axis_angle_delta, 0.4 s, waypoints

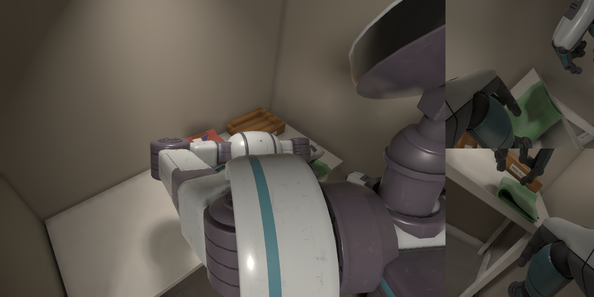R 539 -331 740, 20 -4 -98, 90 39 17, 16, tips 21 33 154, 23 84 155, 9 54 93. L 630 -146 839, 29 4 -96, -56 81 -14, 25, tips 21 -27 153, 22 -90 155, 9 -54 93. Base. Camera -158 256 1701, 73 -4 -68, -7 -100 -2

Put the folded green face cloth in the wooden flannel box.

right position: 0.0 0.0 0.0; gripper: 1.6; thumb: 0.0 0.0 0.0; index: 0.1 0.1 0.0; middle: 0.0 0.0 0.0
left position: -0.4 -0.1 -3.1; gripper: 2.5; thumb: 0.0 0.0 0.0; index: 0.0 0.0 0.0; middle: -0.1 0.0 0.0
base: 0.0 0.0 0.0
